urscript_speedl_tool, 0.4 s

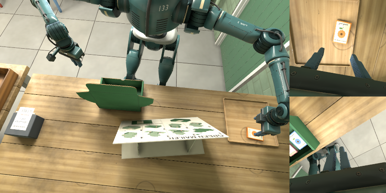R -331 657 471, 0 100 0, -91 0 42, 12. L 548 716 166, 12 99 -2, -27 1 -96, 70. Base. Camera 829, 2 91 40, 100 -2 0

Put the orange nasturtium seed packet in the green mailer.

speedl(in_tool([0.000, 0.000, 0.000, 0.00, 0.00, 0.00]), a=5) # right
rq_move(228) # right
speedl(in_tool([0.038, 0.007, 0.007, 0.00, 0.02, -0.08]), a=5) # left
rq_move(93) # left
set_base([0.000, 0.000, 0.000])
